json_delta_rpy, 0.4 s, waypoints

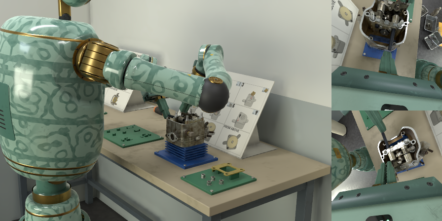R 423 -163 193, -16 44 -88, 95 -18 -26, 4. L 436 -42 139, 0 -63 -78, -100 -1 0, 0. Base. Camera -551 -1404 606, 57 78 -26, 81 -58 1

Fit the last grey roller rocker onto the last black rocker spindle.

{"right": {"position": {"x": -7.7, "y": 4.6, "z": 2.8}, "rotation": {"roll": -18.7, "pitch": -7.3, "yaw": 10.8}, "grip": 0.04}, "left": {"position": {"x": 0.0, "y": 0.2, "z": 0.1}}, "base": {"forward": 0.0, "left": -0.1, "turn_left": 0.0}}
